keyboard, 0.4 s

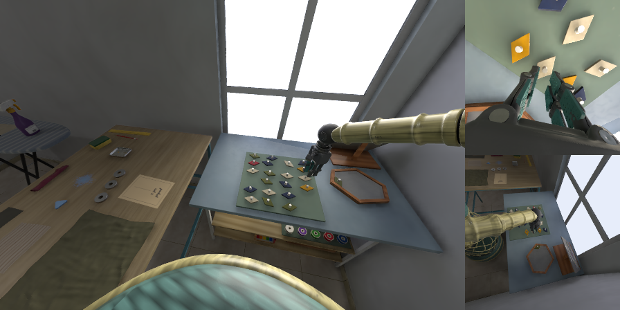R 404 602 548, 0 100 0, -20 0 98, 23. Camera 670, 0 67 75, 100 0 0

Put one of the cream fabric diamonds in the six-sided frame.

> a2 f3
